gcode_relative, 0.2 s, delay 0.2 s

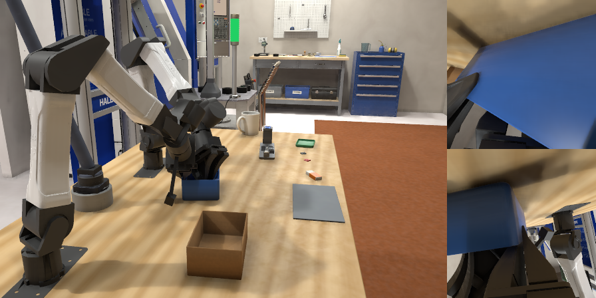R 217 98 51, -13 80 -59, -99 -16 -1, 3. L 274 104 20, 36 -56 -74, 59 76 -29, 16. Camera 476 -833 422, -15 95 -29, 99 16 0

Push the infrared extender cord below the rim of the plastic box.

T1 G91 G1 X0.0 Y0.0 Z0.0 A0.0 B0.0 C0.0 S1.0
T2 G91 G1 X0.7 Y6.9 Z27.0 A0.7 B-0.8 C-0.8 S15.7
